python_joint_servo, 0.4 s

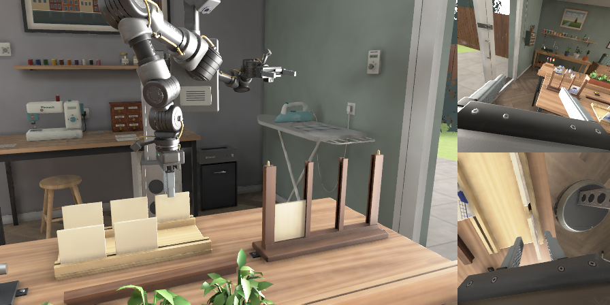R joints 54 138 -130 131 -22 -12 53, -63 -539 123, 0 1 -100, -19 98 1, 44. L joints 69 42 -61 143 -30 -32 -86, 443 15 439, 44 -89 -12, -90 -44 -4, 110. Torso joints 801. Base. Camera -54 -1569 461, 16 96 -22, 99 -16 0
right.servo_j([0.949, 2.407, -2.276, 2.290, -0.384, -0.212, 0.921])
right.gripper.move(0.044)
left.servo_j([1.198, 0.741, -1.063, 2.493, -0.521, -0.561, -1.509])
left.gripper.move(0.110)
torso.move(0.801)
base.move(0.000, 0.000, 0.000)

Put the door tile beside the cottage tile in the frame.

right.servo_j([0.996, 2.378, -2.326, 2.263, -0.374, -0.235, 0.921])
left.servo_j([1.197, 0.739, -1.064, 2.492, -0.521, -0.562, -1.510])
